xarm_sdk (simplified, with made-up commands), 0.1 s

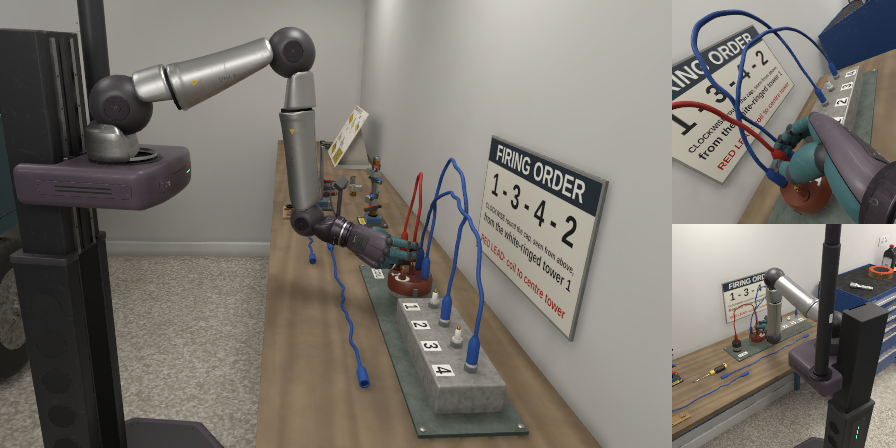R 659 41 935, 88 37 -28, 39 -92 0, 10, tips 15 32 125, 25 57 125, 6 58 126, -10 43 56, -22 42 51. Base. Camera 525 -989 1329, -3 95 -32, 100 5 5
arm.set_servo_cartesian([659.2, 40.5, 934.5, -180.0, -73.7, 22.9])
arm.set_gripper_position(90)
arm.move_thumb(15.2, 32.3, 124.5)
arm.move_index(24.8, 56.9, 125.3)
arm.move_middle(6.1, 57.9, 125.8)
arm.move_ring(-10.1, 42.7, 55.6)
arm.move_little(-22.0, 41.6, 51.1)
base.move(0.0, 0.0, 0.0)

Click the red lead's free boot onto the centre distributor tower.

arm.set_servo_cartesian([659.8, 40.0, 922.7, -180.0, -73.7, 22.9])
arm.set_gripper_position(0)
arm.move_thumb(18.1, 63.0, 111.5)
arm.move_index(20.4, 42.4, 119.3)
arm.move_middle(5.1, 41.9, 117.6)
arm.move_ring(-10.6, 42.2, 56.0)
arm.move_little(-21.3, 40.8, 51.9)
